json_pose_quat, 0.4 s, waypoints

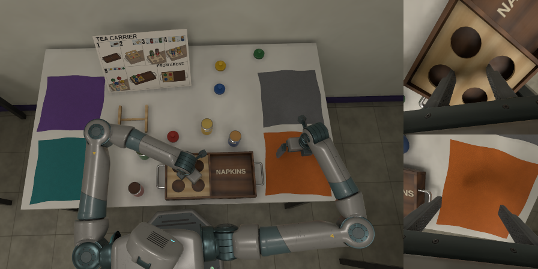R 403 -579 142, 0 0 -100, 0 -100 0, 128. L 362 -116 44, 0 0 -100, -74 -67 0, 64. Base. Camera 95 -155 1417, 32 -3 -95, -8 -100 0
{"right": {"position": [0.403, -0.579, 0.142], "rotation": [0.001, -1.000, 0.000, 0.001], "gripper": 0.128}, "left": {"position": [0.362, -0.116, 0.044], "rotation": [0.001, -0.914, 0.405, 0.001], "gripper": 0.064}, "base": [0.000, 0.000, 0.000]}

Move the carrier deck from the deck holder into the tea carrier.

{"right": {"position": [0.403, -0.578, 0.142]}, "left": {"position": [0.362, -0.116, 0.039], "gripper": 0.050}}
